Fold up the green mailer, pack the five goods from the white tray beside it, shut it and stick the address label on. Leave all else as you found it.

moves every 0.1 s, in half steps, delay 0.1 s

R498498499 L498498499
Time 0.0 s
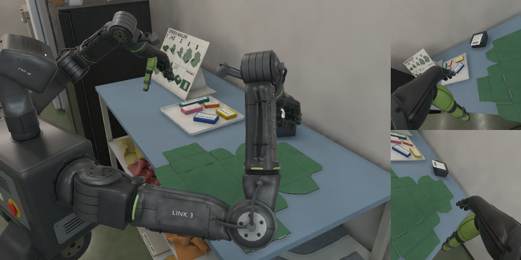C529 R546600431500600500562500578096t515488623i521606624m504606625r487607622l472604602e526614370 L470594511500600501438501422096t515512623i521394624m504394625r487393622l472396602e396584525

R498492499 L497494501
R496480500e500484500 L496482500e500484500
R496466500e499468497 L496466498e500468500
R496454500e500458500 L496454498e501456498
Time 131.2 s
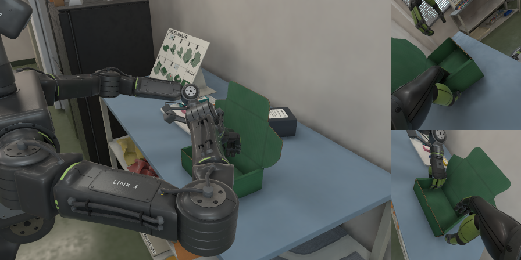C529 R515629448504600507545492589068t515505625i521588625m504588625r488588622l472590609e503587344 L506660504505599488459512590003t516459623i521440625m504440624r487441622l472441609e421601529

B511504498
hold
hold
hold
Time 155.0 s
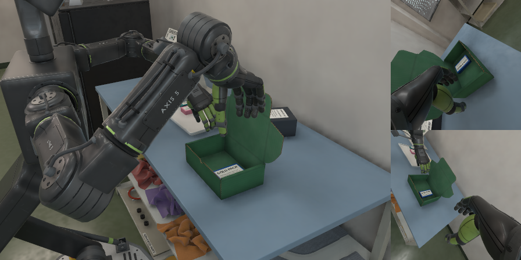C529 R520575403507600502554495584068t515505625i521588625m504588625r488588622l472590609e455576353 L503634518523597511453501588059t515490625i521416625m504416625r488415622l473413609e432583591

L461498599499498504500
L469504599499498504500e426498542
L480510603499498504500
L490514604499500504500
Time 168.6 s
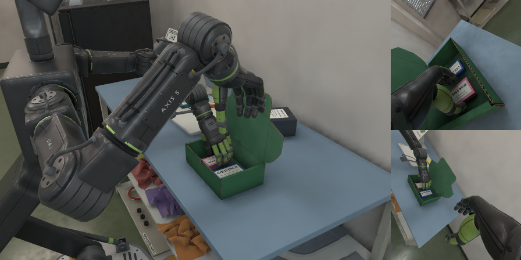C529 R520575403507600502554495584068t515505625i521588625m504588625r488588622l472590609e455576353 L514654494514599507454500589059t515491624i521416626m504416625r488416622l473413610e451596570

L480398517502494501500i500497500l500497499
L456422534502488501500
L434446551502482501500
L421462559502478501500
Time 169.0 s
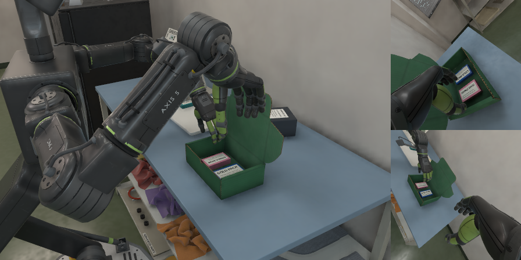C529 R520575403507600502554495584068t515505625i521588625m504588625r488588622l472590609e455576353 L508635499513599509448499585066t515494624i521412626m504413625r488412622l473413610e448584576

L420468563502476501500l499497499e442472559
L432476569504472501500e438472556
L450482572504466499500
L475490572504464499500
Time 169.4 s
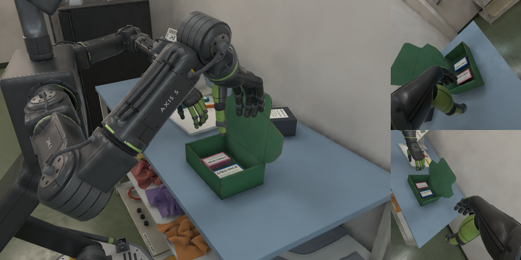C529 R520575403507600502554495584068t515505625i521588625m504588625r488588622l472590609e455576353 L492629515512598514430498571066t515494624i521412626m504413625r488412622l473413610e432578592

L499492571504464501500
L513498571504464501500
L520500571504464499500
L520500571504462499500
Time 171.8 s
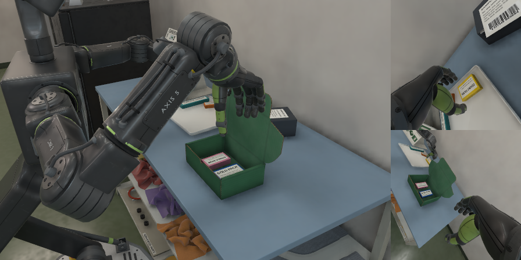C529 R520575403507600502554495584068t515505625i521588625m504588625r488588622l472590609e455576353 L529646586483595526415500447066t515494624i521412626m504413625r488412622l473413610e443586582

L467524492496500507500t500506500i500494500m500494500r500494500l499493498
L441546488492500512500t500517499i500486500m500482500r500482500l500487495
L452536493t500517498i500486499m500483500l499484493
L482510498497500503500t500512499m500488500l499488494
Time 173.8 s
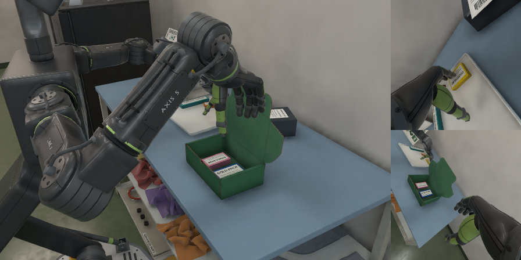C529 R520575403507600502554495584068t515505625i521588625m504588625r488588622l472590609e455576353 L521655583478595522415493447096t515512623i521395624m504394625r488393622l472397603e440589584

Li501496498
hold
L497502501i500501500
L497504501
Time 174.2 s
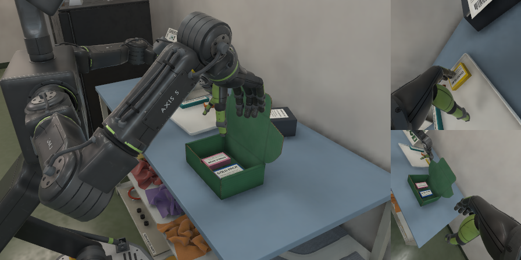C529 R520575403507600502554495584068t515505625i521588625m504588625r488588622l472590609e455576353 L521655583478595522415493447096t515512623i522394624m504394625r488393622l472397603e440589585

L490504497
L482504492
L476504490
L476502490
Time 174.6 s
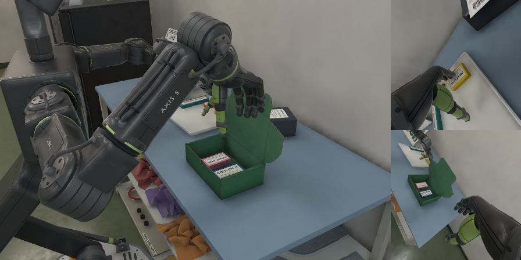C529 R520575403507600502554495584068t515505625i521588625m504588625r488588622l472590609e455576353 L518656582478595523415493447096t515512623i521395624m504394625r488393622l472397603e438589586

L482490492
L492474498t500494502i500503501m500503500r500504500l500503502
L513474506501500498500t500484501i500512500m500512500r500512500l500510505
L532488512503500497500i500510500m500512500
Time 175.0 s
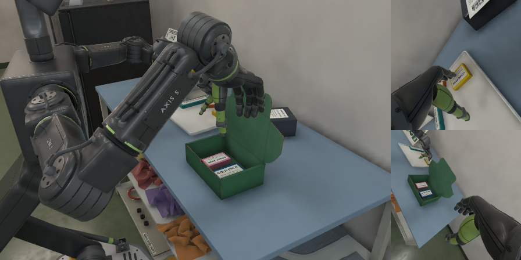C529 R520575403507600502554495584068t515505625i521588625m504588625r488588622l472590609e455576353 L518652582479595523415494447092t515506625i521401626m504398625r488398622l472401605e438588587

L543500516504500495500t500489500i500509499m500512500r500511500l500509504
L545502518504500493500t500501500i500498500m500501500r500507500l500503501
L537500516504500493500t500492500i500504500m500505500r500507500l500503501
L526500510t500499500i500501500m500501500
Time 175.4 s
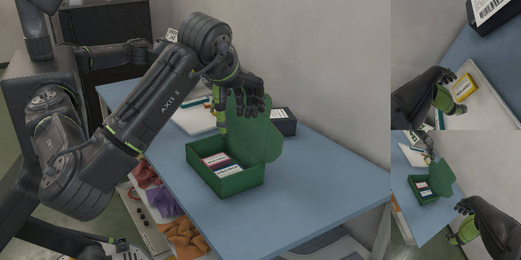C529 R520575403507600502554495584068t515505625i521588625m504588625r488588622l472590609e455576353 L526652585482595525415498447075t515497625i521407626m504407625r488409622l472410609e442589583

L513498506501500496500t500491500i500505500m500503500
L503498503t501485499i500507500m500504500
Lt501480498i500510500m500506499
Lt500506500i500500499m500502500
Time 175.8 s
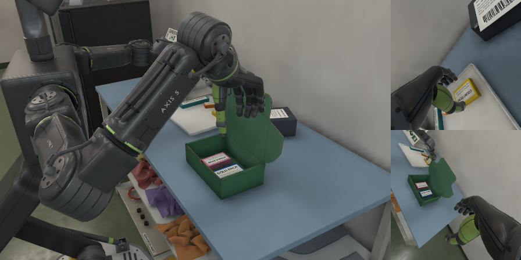C529 R520575403507600502554495584068t515505625i521588625m504588625r488588622l472590609e455576353 L529652586483595526415500447051t516481624i521416626m504413625r488412622l473412610e444590580

Li500496500
hold
hold
L496510501
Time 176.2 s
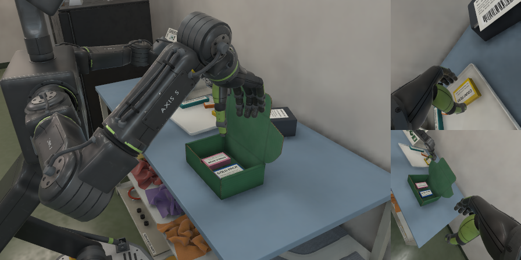C529 R520575403507600502554495584068t515505625i521588625m504588625r488588622l472590609e455576353 L529653586483595526415500447066t515493625i521412626m504413625r488412622l473412610e444590580

L494522500
L492528500
L494526500
L494520500
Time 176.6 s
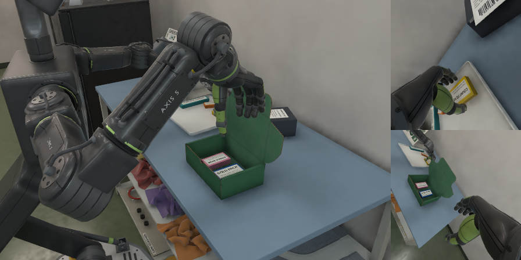C529 R520575403507600502554495584068t515505625i521588625m504588625r488588622l472590609e455576353 L528658586483595526415500447066t515494625i521412626m504413625r488412622l473412610e443593580

L496514501
hold
hold
Lt500496500i500504500m500505500r500504500l500502500
Ll500502500
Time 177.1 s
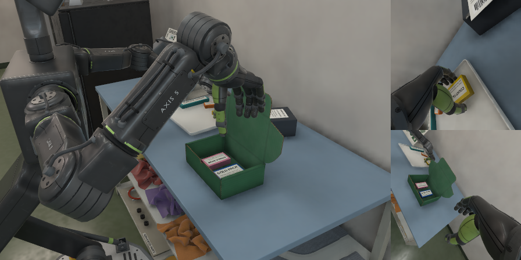C529 R520575403507600502554495584068t515505625i521588625m504588625r488588622l472590609e455576353 L528660585484595526415500447066t515494625i521413626m504413625r488412622l473412610e443594580

Lm500505500r500504500l500501499
Lt500497500i501504500m500505500r500505500l499498499
Lt500497500i501504500m500505500r500505500l499497498
Lt500497500i500505500m500505500r500505500l499497498
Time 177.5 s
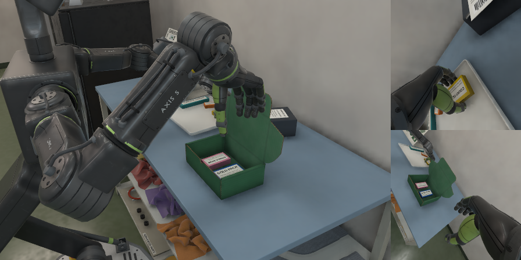C529 R520575403507600502554495584068t515505625i521588625m504588625r488588622l472590609e455576353 L528660586484595526415500447057t515489625i521415625m504419625r488418622l474417611e443594580

Lt500501500i500505500m500501500r500505500l499492498
Li500505500r500505500
Li500505500r500505500
Li500505500r500501500
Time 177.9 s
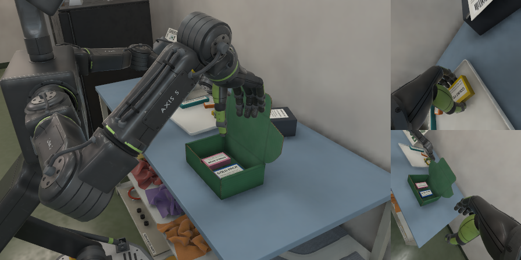C529 R520575403507600502554495584068t515505625i521588625m504588625r488588622l472590609e455576353 L528660586484595526415500447056t515491625i521419625m504421626r488423622l473411609e443594580

Li500505500m500499500
Li501505500
L496498499i501505500
L496484499t500495500i500502500m500502500r500501499
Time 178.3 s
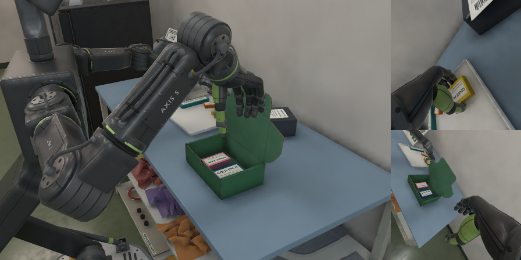C529 R520575403507600502554495584068t515505625i521588625m504588625r488588622l472590609e455576353 L528660585484595526415500447055t515491625i521422626m504420626r488424622l472409609e443594580

L497466501t500487499i500505499m500504499r500502499
L499442502t501479497i499508498m500506498r500503499l500501500e500466508
L499436502t501480497i500510498
L497456501t501480497i500513498m500508499
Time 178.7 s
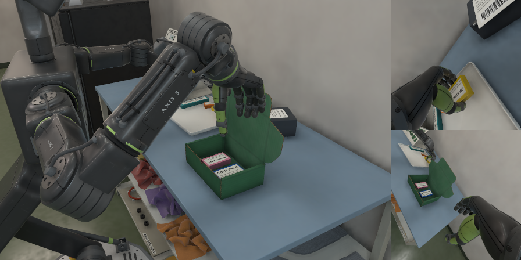C529 R520575403507600502554495584068t515505625i521588625m504588625r488588622l472590609e456577353 L528650585484595526415500447051t516487624i521421625m504421625r488426621l473411609e443588582

L497482501i500514498r500502500l500502501
hold
hold
L479464481500510500500t501480497l500499500
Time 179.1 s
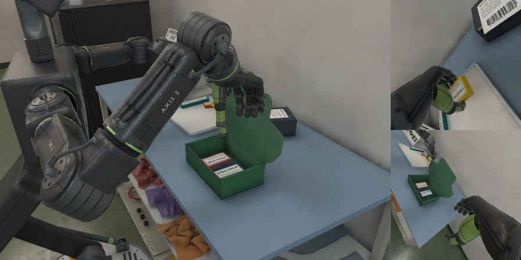C529 R520575403507600502554495584068t515505625i521588625m504588625r488588622l472590609e456576353 L528648586483595526415500447051t516488624i521422625m504422625r488427621l473412610e442588582

L459428462500518500500
L451410457500520500500
L449412455500520500500
L451414455498520499500e467456525
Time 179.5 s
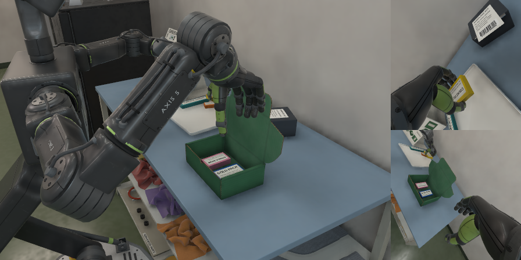C529 R519575403507600502554495584068t515505625i521588625m504588625r488588622l472590609e455576353 L519632577488595529409501459051t516488624i521422625m504422625r488427621l473412610e435580589

L451414455497520501500e468454521
L451412455499520502500e472458516
L450416453499522502500e478464510
L453424443499526502500e481464507
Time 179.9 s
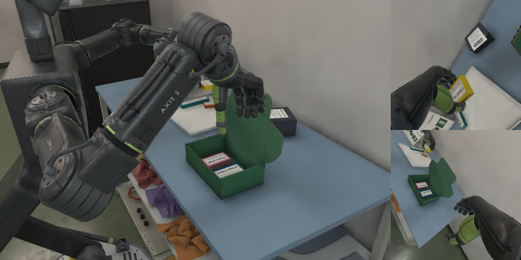C529 R520575403507600502554495584068t515505625i521588625m504588625r488588622l472590609e455576353 L509614567492595530403501474051t516488624i521422625m504422625r488427621l473412610e428571593

L459438431499530502500
L470462421499534502500
L482484417497536501500
L486496416498538499500
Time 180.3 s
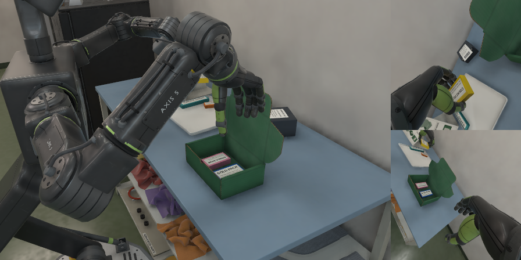C529 R520575403507600502554495584068t515505625i521588625m504588625r488588622l472590609e455576353 L504606553498595531400500495051t516488624i521422625m504422625r488427621l473412610e428567593

L487498414498538499500
L486498416500536500500
L486498416500536500500e526492479
L486498416498538499500e527492475
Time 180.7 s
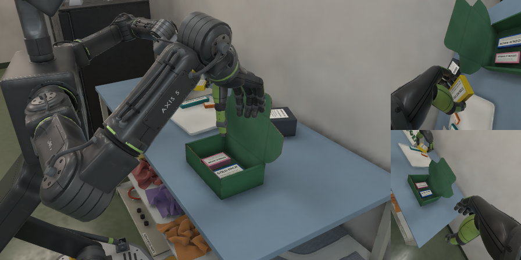C529 R520575403507600502554495584068t515505625i521588625m504588625r488588622l472590609e456576353 L502606532508595530403500526051t516488624i521422625m504422625r488427621l473412610e434566588

L488498417498538499500e526496477
L493504416497538501500
L501514416500536500500
L517530419500534500500
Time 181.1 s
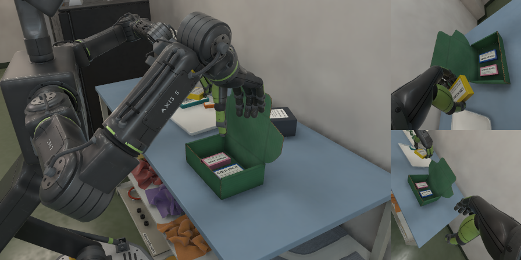C529 R520575403507600502554495584068t515505625i521588625m504588625r488588622l472590609e456576353 L501607513516595527414499551051t516488624i521422625m504422625r488427621l473412610e441567582

L530546424498534499500
L537556428498532499500
L541558431498530499500
L543558430499530497500e540538446
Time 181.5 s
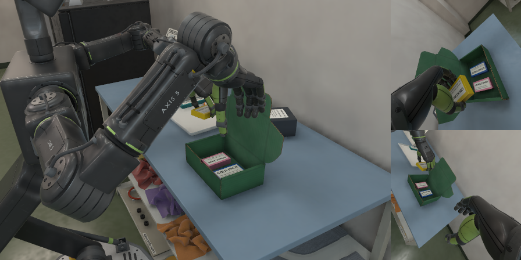C529 R520575403507600502554495584068t515505625i521588625m504588625r488588622l472590609e456576353 L510619497521595522429499571051t516488624i521422625m504422625r488427621l473412610e450575572

L545560430499530497500e537536442
L544560432499530497500e536538440
L541558435498530499500e529538440
L534546446499524497500
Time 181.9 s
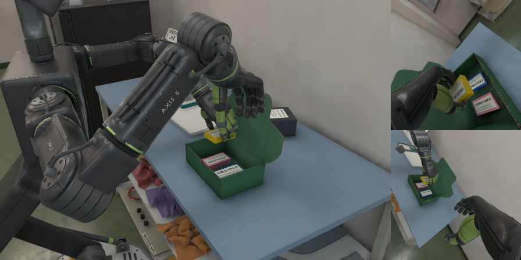C529 R520575403507600502554495584068t515505625i521588625m504588625r488588622l472590609e456576353 L520632481525595517447499585051t516488624i521422625m504422625r488427621l473412610e458582560

L525534462499516497500
L512516483
L503502497498502499500
hold
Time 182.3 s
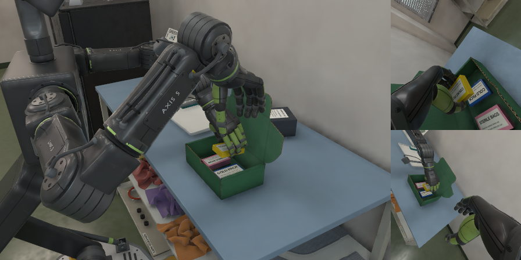C529 R520575403507600502554495584068t515505625i521588625m504588625r488588622l472590609e456576353 L524636476527595514453500588051t516488624i521422625m504422625r488427621l473412610e460586554

hold
hold
hold
L499538502
L499572504501502498500
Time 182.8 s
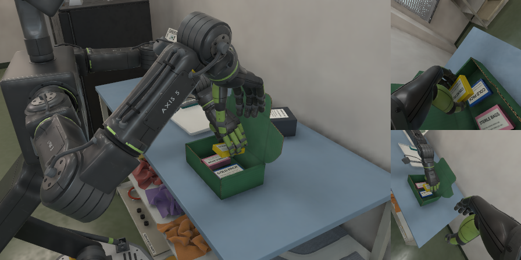C529 R520575403507600502554495584068t515505625i521588625m504588625r488588622l472590609e456576353 L524637476527595514453500588051t516488624i521422625m504422625r488427621l473412610e460588554

L497568503
L497542501i499513498r500502500
L497530501500500500500
L497528501
